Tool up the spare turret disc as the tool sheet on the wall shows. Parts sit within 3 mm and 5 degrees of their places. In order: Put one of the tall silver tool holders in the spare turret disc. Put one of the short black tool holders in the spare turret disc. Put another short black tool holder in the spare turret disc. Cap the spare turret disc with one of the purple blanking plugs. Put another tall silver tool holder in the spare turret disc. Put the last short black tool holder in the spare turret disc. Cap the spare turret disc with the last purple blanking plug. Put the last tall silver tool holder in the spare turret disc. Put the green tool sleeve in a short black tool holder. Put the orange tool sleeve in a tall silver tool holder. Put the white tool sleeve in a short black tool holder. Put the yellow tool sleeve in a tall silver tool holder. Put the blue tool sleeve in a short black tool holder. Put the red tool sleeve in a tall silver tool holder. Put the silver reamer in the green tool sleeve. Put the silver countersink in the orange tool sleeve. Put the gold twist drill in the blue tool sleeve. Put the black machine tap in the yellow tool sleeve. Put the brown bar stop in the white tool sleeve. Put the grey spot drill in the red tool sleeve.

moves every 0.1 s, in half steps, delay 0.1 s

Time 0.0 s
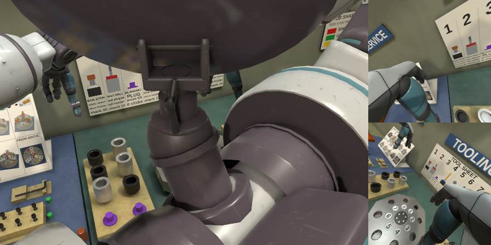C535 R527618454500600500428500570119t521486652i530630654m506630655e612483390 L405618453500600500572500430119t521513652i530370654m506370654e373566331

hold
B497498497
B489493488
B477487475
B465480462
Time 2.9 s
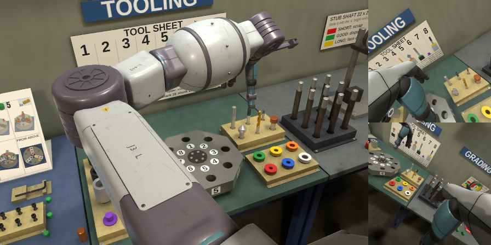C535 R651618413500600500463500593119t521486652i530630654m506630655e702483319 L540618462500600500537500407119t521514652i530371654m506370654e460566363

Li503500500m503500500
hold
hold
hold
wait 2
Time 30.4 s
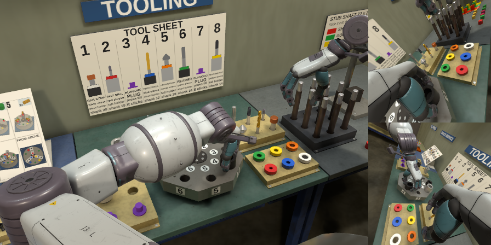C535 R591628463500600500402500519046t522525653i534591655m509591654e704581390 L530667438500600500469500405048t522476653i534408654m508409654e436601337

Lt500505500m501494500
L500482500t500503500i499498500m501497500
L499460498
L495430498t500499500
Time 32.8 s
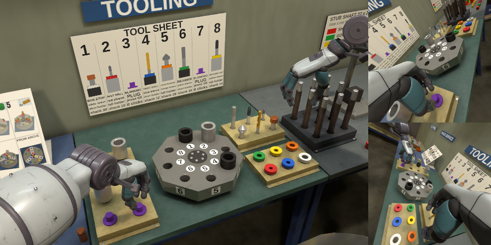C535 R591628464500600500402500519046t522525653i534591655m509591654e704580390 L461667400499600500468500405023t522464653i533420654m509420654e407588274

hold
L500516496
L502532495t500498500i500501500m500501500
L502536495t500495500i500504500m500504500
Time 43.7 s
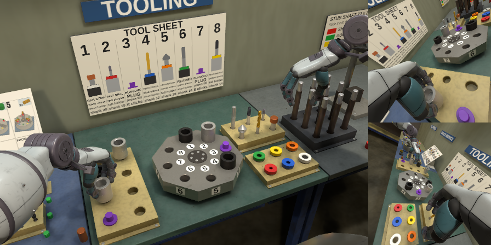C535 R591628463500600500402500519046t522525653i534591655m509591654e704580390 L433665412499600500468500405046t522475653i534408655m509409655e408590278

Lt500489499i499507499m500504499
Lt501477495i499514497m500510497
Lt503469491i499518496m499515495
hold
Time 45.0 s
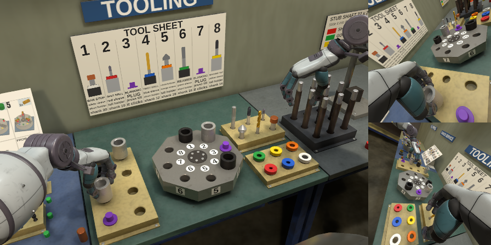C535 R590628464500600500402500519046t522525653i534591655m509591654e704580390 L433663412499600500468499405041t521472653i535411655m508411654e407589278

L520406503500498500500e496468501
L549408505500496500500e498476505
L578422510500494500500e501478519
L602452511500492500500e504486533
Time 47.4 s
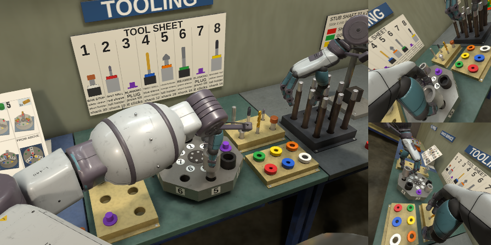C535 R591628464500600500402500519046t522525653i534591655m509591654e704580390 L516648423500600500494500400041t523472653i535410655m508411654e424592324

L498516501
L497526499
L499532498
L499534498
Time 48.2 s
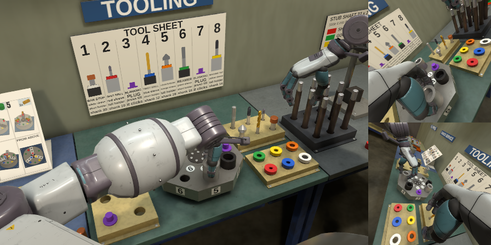C535 R590628464500600500402500519046t522525653i534591655m509591654e704580390 L515660423500600500494500400041t523472653i535411655m508411654e425598323

L499508498t501500500i500499500m500499500
Lt500501500
Li500499500m500499500
Lt500501500
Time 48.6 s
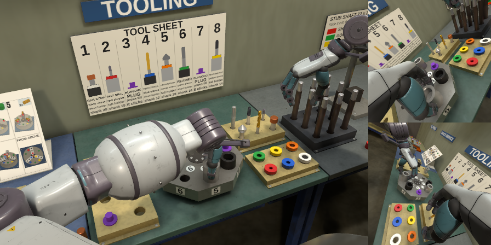C535 R591628463500600500402500519046t522525653i534591655m509591654e704580390 L516660423500600500493500400045t522474653i535409655m508409654e425598323

Lt500502500i500497500m500497500
Lt500507500i499494500m500493500
hold
Lt499503500i499498500m501497500
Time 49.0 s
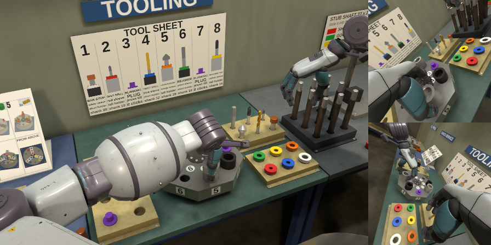C535 R591628463500600500402500519046t522525653i534591655m509591654e704580390 L515661423500600500494500400055t522479653i535404655m508404655e425599323

L502488499m501501500
L502466499i500501500
L496438501m500501500
L488416502e489454500
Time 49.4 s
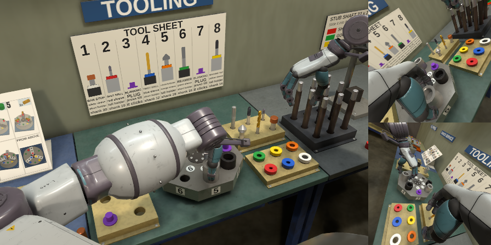C535 R590628463500600500402500519046t522525653i534591655m509591654e704580390 L516656423500600500493500400057t522480653i534403655m509404655e425596323

L467412504e481446488
L434424507e470452466
L407452509e466468449
L392482512e465478440
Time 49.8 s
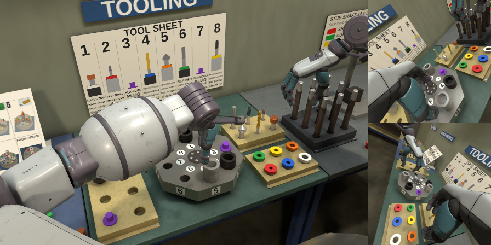C535 R591628463500600500402500519046t522525653i534591655m509591654e704580390 L507640424499600500493500400056t522480653i534404655m509404655e419587317

L387504512
L387518512
L388522514
L388524514e480498452
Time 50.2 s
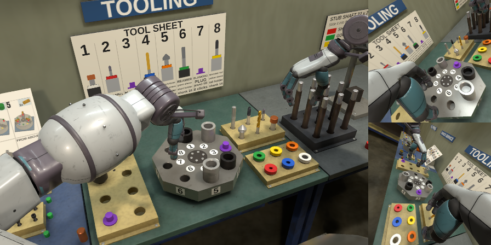C535 R590628463500600500402500519046t522525653i534591655m509591654e704580390 L483641426500600500493500400056t522480653i534404655m509404655e414586305

L387522512
L387524512
L389524511
L390524513e493500475
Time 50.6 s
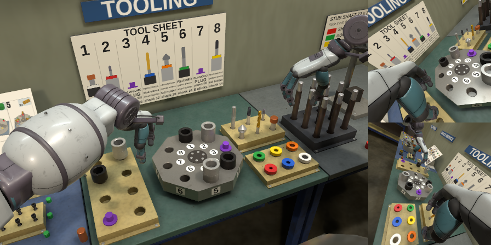C535 R591628463500600500402500519046t522525653i534591655m509591654e704581390 L460646429500600500493500400056t522480653i534404655m509404655e411587297

L390524513e494500479
L387524512e496504484
L395534511e498510490
L408544510e500514496
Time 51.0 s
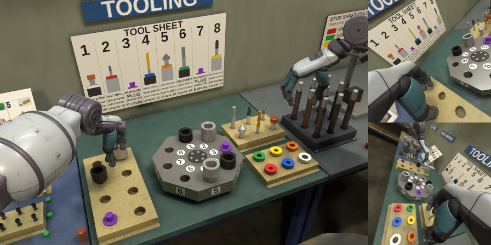C535 R591628463500600500402500519046t522525653i534591655m509591654e704580390 L437651431500600500493500400056t522480653i534404655m509404655e410587294

L434552507e503516501
L467546504
L491526503
L500512500
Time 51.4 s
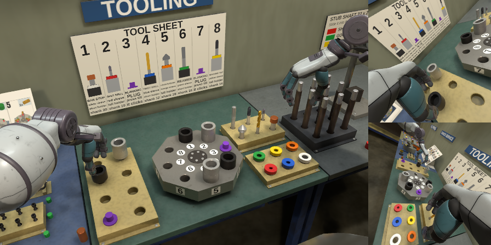C535 R590628463500600500402500519046t522525653i534591655m509591654e704580390 L425661432500600500493500400056t521480653i534404655m509404655e411590295

hold
hold
hold
L500522500
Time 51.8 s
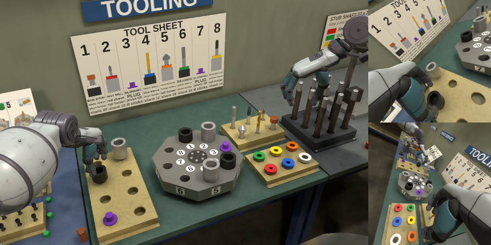C535 R591628463500600500402500519046t522525653i534591655m509591654e704580390 L425661432500600500494500400056t521480653i534404655m509404655e411590295

L500542500t500498500i499503500m500502500
L499550498498500501500t500495500i499506500m500505500
L498538501i500506500m500505500
L500528500t500496500i500506500m500505500
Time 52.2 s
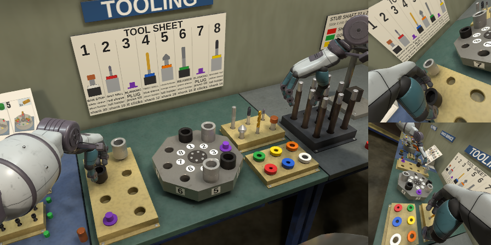C535 R590628463500600500402500519046t522525653i534591655m509591654e704580390 L425669432499600500494500400050t522477653i533408655m509407655e412594296

L500516500t500496500i500501500m500499500
L499506498t500501500i500502500m500501500
L499504498t500490498i499508498m500506498
Lt501478495i499514497m499513496
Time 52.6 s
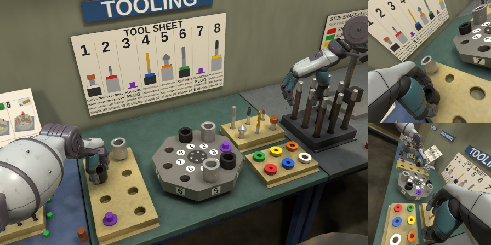C535 R591628463500600500402500519046t522525653i534591655m509591654e704580390 L425672432499600500494500400047t522475653i534409655m509408655e412595296

Lt503468491i498518495m499516495
Li498517496
Lt503469491i498518496m500516495
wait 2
L500494500
L500486500
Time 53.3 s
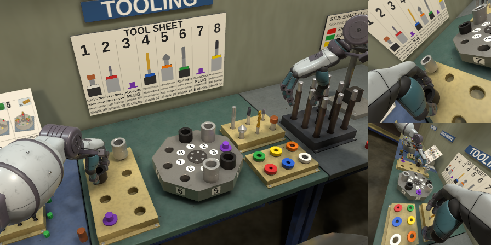C535 R591628463500600500402500519046t522525653i534591655m509591654e704580390 L425672432499600499494499400042t522473653i534411655m509410654e412595296

L500472500
L502452499e494476496
L508428499e492466496
L520410497
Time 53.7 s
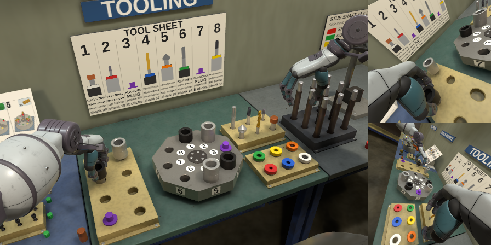C535 R590628464500600500402500519046t522525653i534591655m509591654e704580390 L426664432499600500494500400042t522473653i534412655m510410654e411591295

L548412493
L578428491
L600452489500500500500
L610474485e502492510
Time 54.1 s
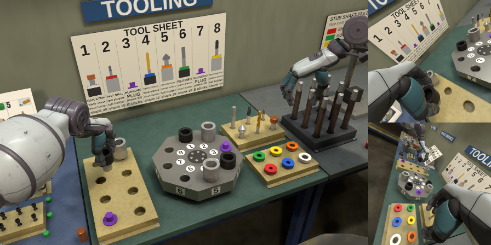C535 R590628463500600500402500519046t522525653i534591655m509591654e704580390 L439650430499600500494500400042t522473653i534412655m510410654e410587294

L613490484e504496518
L614496486e508504523
L614500486e510506528
L613500484e512508532
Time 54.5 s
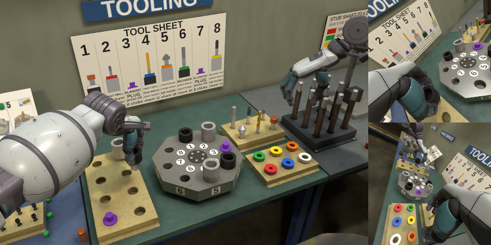C535 R590628464500600500402500519046t522525653i534591655m509591654e704580390 L463649428499600500494500400042t522473653i534412655m510410654e412587298

L613500484e514510538
L612498485e518510542
L610502485e521512546
L600510487e520516544
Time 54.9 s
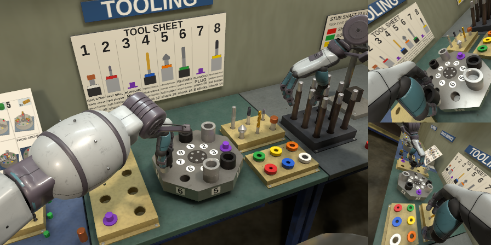C535 R590628463500600500402500519046t522525653i534591655m509591654e704580390 L486650425499600500494500400042t522473653i534412655m510410654e415590307

L569518490e516516532
L534522494e510514516
L508510499e503508503
L500502500e500500500
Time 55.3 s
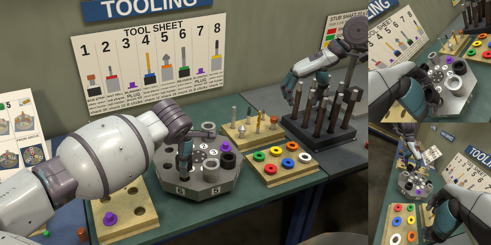C535 R591628464500600500402500519046t522525653i534591655m509591654e704580390 L496654423499600500494499400042t522473653i534412655m510410654e418593311

hold
hold
hold
hold
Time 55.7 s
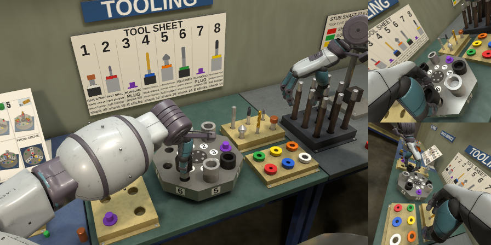C535 R591628463500600500402500519046t522525653i534591655m509591654e704580390 L495654424499600500494500400042t522473653i534412655m510410654e417593311

L500506500
L501516502
L503528501
L500532500502500499500
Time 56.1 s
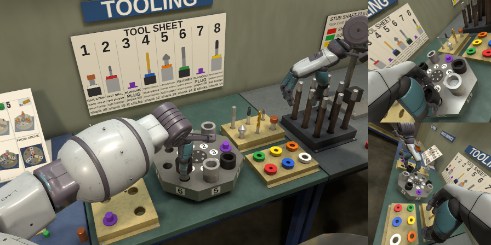C535 R590628463500600500402500519046t522525653i534591655m509591654e704580390 L495657424499600500494500400042t522473653i534412655m510410654e418594311

L499536498
L497532499
L502526499
L500520500t503476494i498513497m499512497
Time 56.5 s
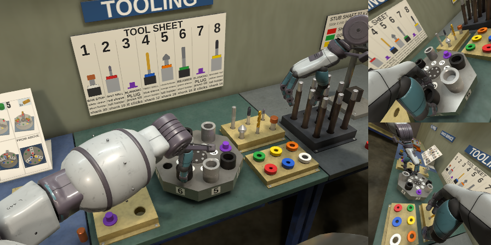C535 R590628463500600500402500519046t522525653i534591655m509591654e704580390 L495665424500600500494500400042t522473653i534412655m510410654e419599311

L500512500t501492499i499505499m500504499
L499506498t500501500i500499500m500499500
hold
Li500499500m500499500
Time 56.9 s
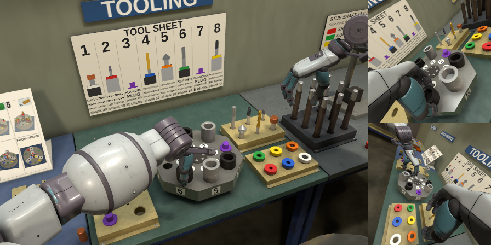C535 R591628463500600500402500519046t522525653i534591655m509591654e704580390 L495666424499600500494500400046t522475653i534410655m509408654e419599311

Lt500501500
Lt500503500i500497500m500497500
Lt500507500i500493500m500494500
Lt500505500i499494500m500494500
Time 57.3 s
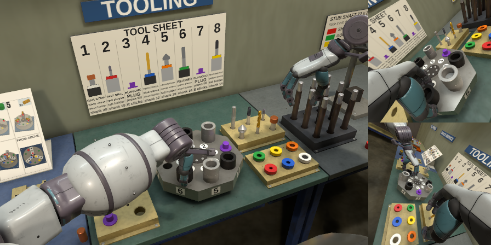C535 R591628463500600500402500519046t522525653i534591655m509591654e704580390 L495667424499600500494500400053t522478653i534406655m510405654e419600310

Lt500502500i499497500m500498500
L500490500m500501500e500488504
L500470500i500501500e497478503
L500444500e494470502
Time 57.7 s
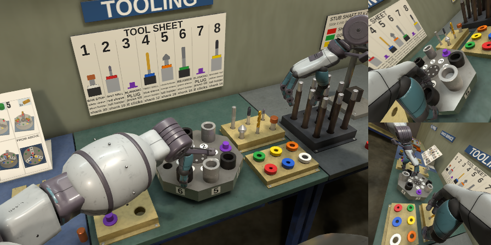C535 R590628463500600500402500519046t522525653i534591655m509591654e704580390 L495664424499600500494500400057t522480653i534403655m510403654e418598311

L497422499e492462501
L478424487t500497500i500504500m500503500
L446446469t500493500i500507500m500507500
L419478453t500490500i500510500m500510500
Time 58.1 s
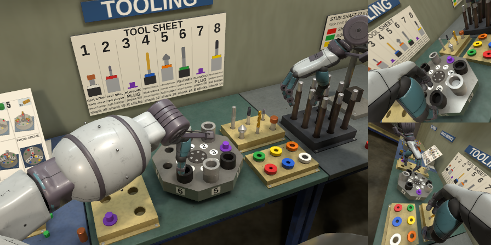C535 R591628464500600500402500519046t522525653i534591655m509591654e704581390 L491650421499600501494501400050t522477653i534408655m509407654e415591306

L410504448t500489500i500511500m500511500e467484410
L408520447t500490500i500506500m500506500e471488409
L409526448t500498500i500506500m500505500e475490409
L410528448t500498500m500504500e479492410
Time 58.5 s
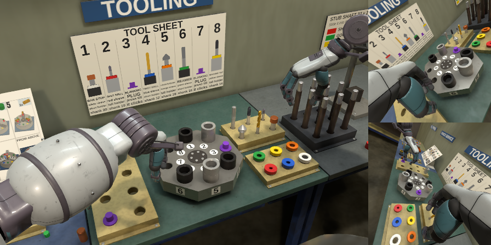C535 R590628463500600500402500519046t522525653i534591655m509591654e704581390 L472653410499600500494500400029t522466653i534418655m509417654e409588287

L411524450i500503499m499502499e485490414
L410528448t501489497i499506498m499505498e489490417
L408528447t500499500i500499500m500501500e491488418
L411530450t500498500i500501500e494488426
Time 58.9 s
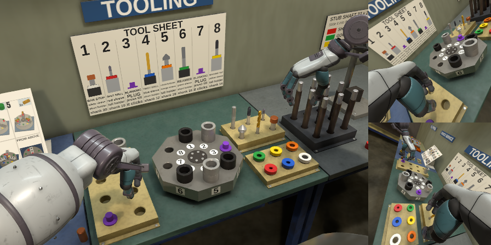C535 R591628463500600500402500519046t522525653i534591655m509591654e704580390 L454659399499600501494501400019t522461652i533423654m509422653e406586269

L421534454t500493498i500503499m500503499
L443538466t499502500i500499500m500499500
L468534484t499504501i500497501
L490524497
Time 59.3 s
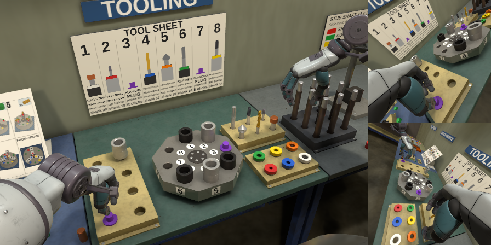C535 R590628463500600500402500519046t522525653i534591655m509591654e704580390 L441665391500600501494501400021t521462652i533422654m509421654e406585259

L500512500t500502501m500499501
hold
hold
hold
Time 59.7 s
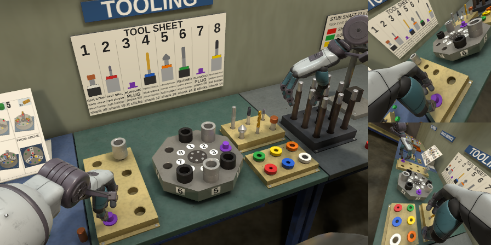C535 R591628463500600500402500519046t522525653i534591655m509591654e704580390 L441667391499600500494500400024t521464653i533420655m509420655e406586259

L502516499
L502532499t500498500i500502500m500502500
L502538499498500501500t500495500i500505500m500505500
L500528500i500506500m500505500
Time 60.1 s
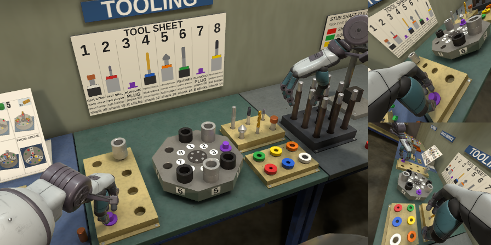C535 R591628463500600500402500519046t522525653i534591655m509591654e704580390 L441672391499600500494500400020t521462653i533422655m509422655e406587260

L500516500t500496500i500506500m500505500
Lt500496500i500499500m500501500
Lt501493498i499504498m500503498
Lt502484495i499509497m499507497
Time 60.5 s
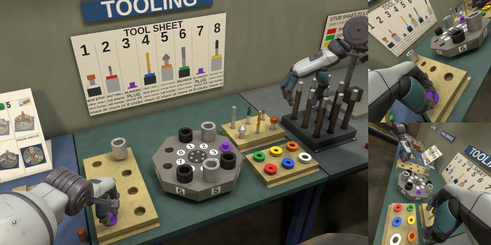C535 R591628463500600500402500519046t522525653i534591655m509591654e704580390 L441674391499600500494500400014t521459653i534425655m509425655e406588261

L500502500i499510497m499508497
hold
Lm500508497
Lm500507497
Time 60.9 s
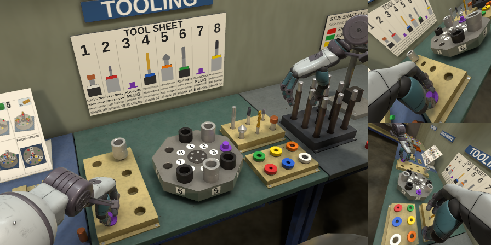C535 R591628463500600500402500519046t522525653i534591655m509591654e704580390 L441674391499600500494500400011t522458653i534427654m508426654e406588261

L500500500
L500494500
L500486500
L500472500
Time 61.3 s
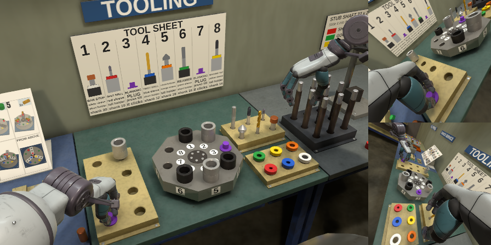C535 R590628463500600500402500519046t522525653i534591655m509591654e704580390 L441673391499600500494500400011t522458653i534427654m509426654e406588260

L503460501
L508438510
L519426523e497480514
L540428545t501484495i498509497e498482548
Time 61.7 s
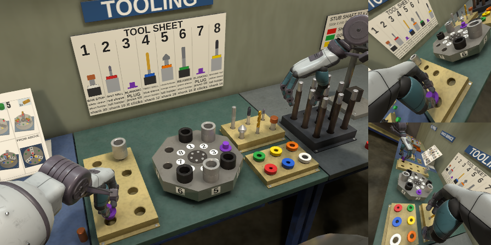C535 R590628463500600500402500519046t522525653i534591655m509591654e704580390 L443661393499600500494500400011t522458653i534427654m509426654e406585261

L558444566t500486495i498508497
L570468581t501484495i498509497
L574488586t501486495i498508497
L577498587t501484495i498509497
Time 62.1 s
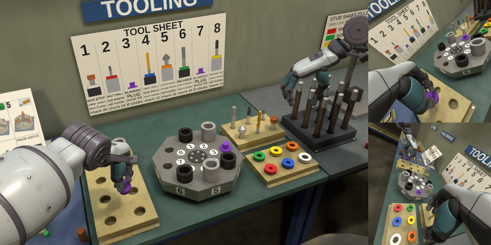C535 R591628463500600500402500519046t522525653i534591655m509591654e704580390 L456654408499600499494499400011t522458653i534427654m509426654e407586279

L577500587t501486495i498508497e524516606
L576502585t501484495i498509497e531514608
L576504585t501482494i498510497m500508496e534512603
L573510582t501480493i498511496m500509496e538516597
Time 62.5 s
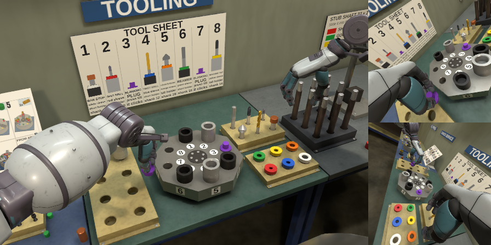C535 R590628463500600500402500519046t522525653i534591655m509591654e704580390 L472654426499600499494499400011t522458653i534427654m509426654e413589301

L566514574t501479493i498512496m500510496e538516586
L544518550
L522524524m499510496
L507518506
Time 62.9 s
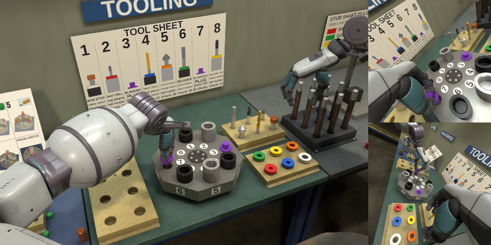C535 R591628464500600500402500519046t522525653i534591655m509591654e704581390 L482658438499600499494499400011t522458653i534427654m509426654e419592315

Lt501485495i498508497m499507497
hold
hold
L498508501502500499500
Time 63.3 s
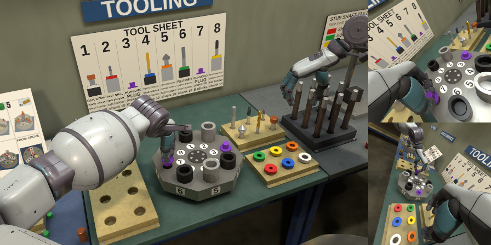C535 R590628463500600500402500519046t522525653i534591655m509591654e704581390 L482659438499600500494500400011t521458653i533427654m508426654e419593315

L497516503
L496524501
L498524501
L500524500
